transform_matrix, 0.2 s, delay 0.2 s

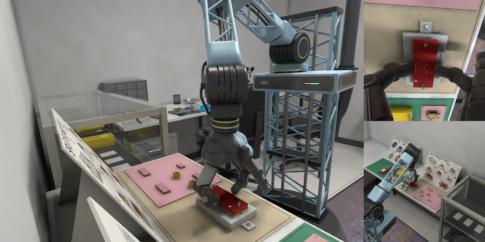R 775 171 36, -3 -4 -100, -99 15 3, 45, tips 0 -35 158, 30 109 169, 0 33 160, -30 110 169. Camera 1173 480 357, -64 -73 -24, -74 67 -6
matrix: -0.154 -0.988 -0.033 0.775 -0.987 0.155 -0.039 0.171 0.044 0.026 -0.999 0.036; gripper: 0.045; thumb: 0.000 -0.035 0.158; index: 0.030 0.109 0.169; middle: 0.000 0.033 0.160; ring: -0.030 0.110 0.169

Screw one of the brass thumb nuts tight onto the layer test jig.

matrix: -0.154 -0.988 -0.033 0.775 -0.987 0.155 -0.039 0.171 0.044 0.026 -0.999 0.040; gripper: 0.048; thumb: 0.000 -0.036 0.158; index: 0.030 0.120 0.161; middle: 0.000 0.034 0.160; ring: -0.030 0.125 0.157
